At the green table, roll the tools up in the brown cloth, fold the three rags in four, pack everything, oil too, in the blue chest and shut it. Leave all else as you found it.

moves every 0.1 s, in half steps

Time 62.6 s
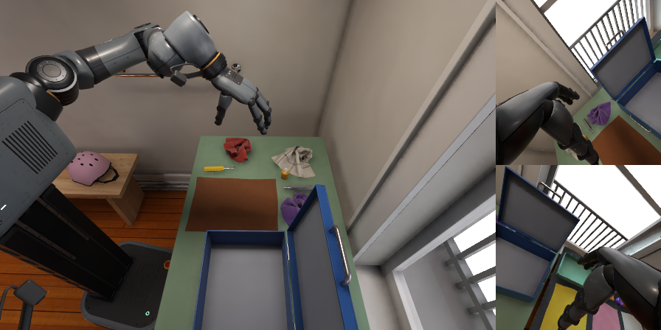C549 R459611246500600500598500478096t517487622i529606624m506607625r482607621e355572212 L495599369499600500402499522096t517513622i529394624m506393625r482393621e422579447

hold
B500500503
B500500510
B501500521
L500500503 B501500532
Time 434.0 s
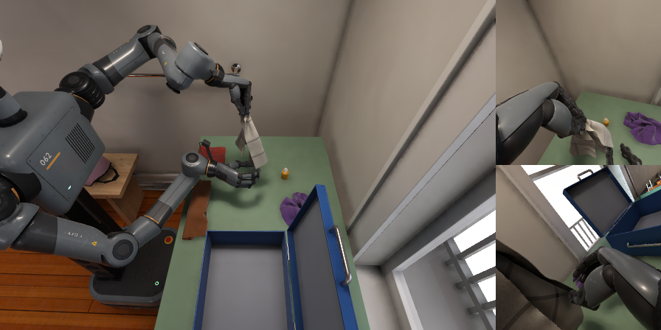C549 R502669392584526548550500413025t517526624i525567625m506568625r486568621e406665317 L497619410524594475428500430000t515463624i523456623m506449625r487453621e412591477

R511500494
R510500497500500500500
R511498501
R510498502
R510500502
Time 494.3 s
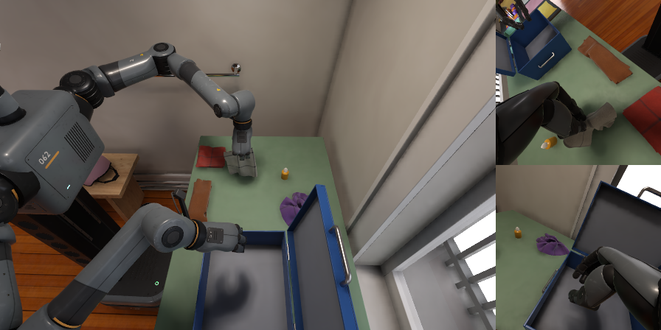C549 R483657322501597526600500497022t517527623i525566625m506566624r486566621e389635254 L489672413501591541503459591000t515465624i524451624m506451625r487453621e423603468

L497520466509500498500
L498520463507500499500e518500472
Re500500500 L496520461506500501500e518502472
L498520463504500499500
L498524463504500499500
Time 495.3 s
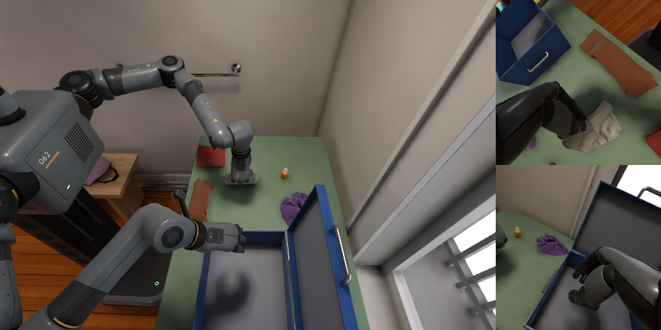C549 R483657322501597526600500497022t517527623i525566625m506566624r486566621e389635254 L488684394502587550503450587000t515465624i524451624m506451625r487453621e431608454

L499524464
L499524464
L499522464
L499522464
L499522464e508508470
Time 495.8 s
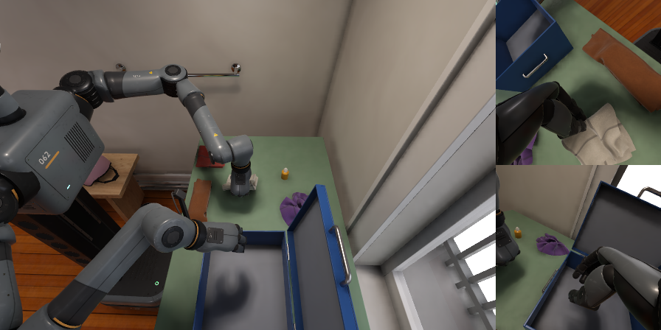C549 R483657322501597526600500497022t517527623i525566625m506566624r486566621e389635254 L487691385502587550503450586000t515465624i524451624m506451625r487453621e434612446

L497524466
L499522464
L499522464499500498500
L499520467497500500500
L499518470497500500500
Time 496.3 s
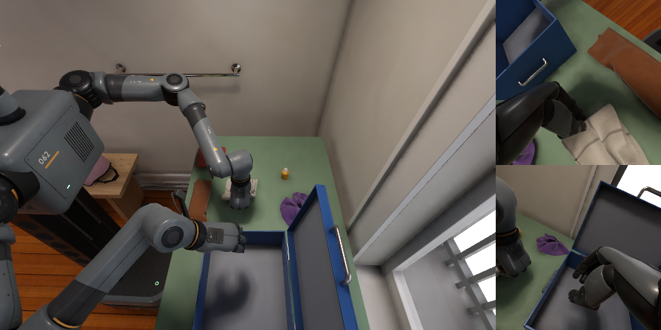C549 R483657322501597526600500497022t517527623i525566625m506566624r486566621e389634254 L487697375502587549503450587000t515465624i524451624m506451625r487453621e436616438

L498514476496500498500
L500512482496500498500
L500508487
L499504493
L499502496498500501500
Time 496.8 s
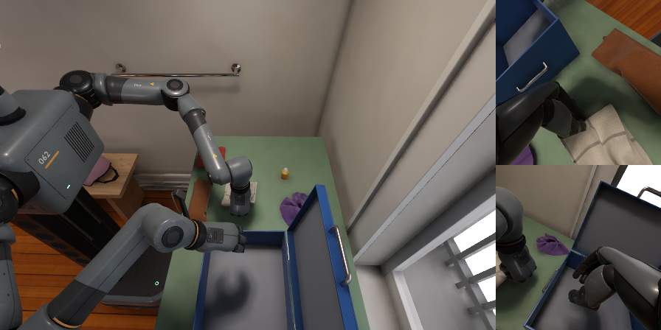C549 R483657322501597526600500497022t517527623i525566625m506566624r486566621e389634254 L487700371502588548503452588000t515465624i524451624m506451625r487453621e436618435

hold
hold
hold
hold
L502498499494500499500t503480493i499510496m500505497r500498500
L502498496487500500500t502490496i500497500m500496499r499491501
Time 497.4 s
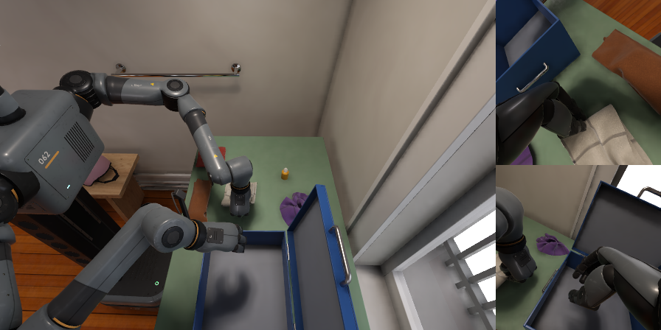C549 R483657322501597526600500497022t517527623i525566625m506566624r486566621e389634254 L487700370502589546503454589000t515465624i524451624m506451625r487453621e436618435

L499498496484500500500t502504499i501486501m500484501r499484501
L499498496486500502500t501510500i502482501m500486500r498483500
L499498496486502502500t501513501i502481500m500486500r499488499
L501500494484500500500t500508500i501490499m500493499r499493499
L499500496484500500500i500497499r500497500
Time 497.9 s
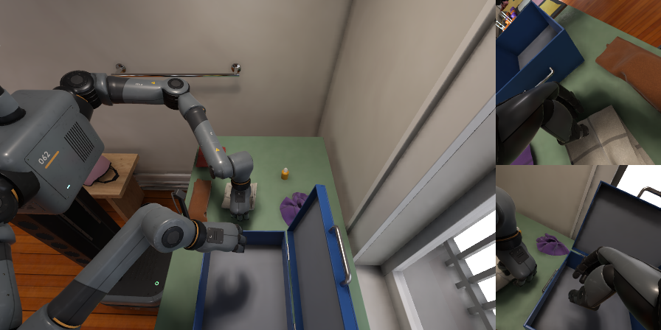C549 R483657322501597526600500497022t517527623i525566625m506566624r486566621e389634254 L487699368502595533503467594026t517474624i526431625m506433625r486433621e434620440

L499502498486500502500
L500500497486500502500t500499500i500501500e496502514
L500500497487500500500
L499500498492500499500
hold
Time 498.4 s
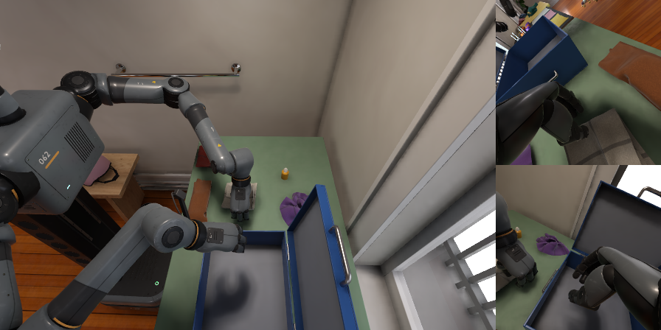C549 R483657322500597526600500497022t517527623i525566625m506566624r486566621e389635254 L487700367501598522503478598026t517474624i525432625m506432624r485431621e433622444

L500500500
hold
L502500499498500501500t500501500
L500500497496500501500
L499500493494500499500
